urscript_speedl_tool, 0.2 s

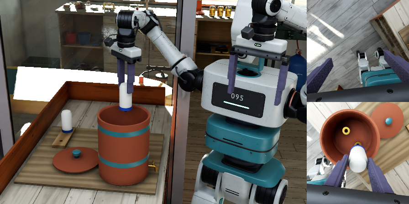R -87 580 1445, 0 100 0, -62 0 78, 47. L 301 444 1083, 0 100 0, -84 0 55, 128. Base. Camera 945, 1 40 92, 100 -3 0

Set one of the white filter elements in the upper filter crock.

speedl(in_tool([0.003, 0.002, 0.220, 0.00, 0.00, 0.00]), a=5) # right
rq_move(174) # right
speedl(in_tool([0.000, 0.000, 0.000, 0.00, 0.00, 0.00]), a=5) # left
rq_move(0) # left
set_base([0.000, 0.000, 0.00])
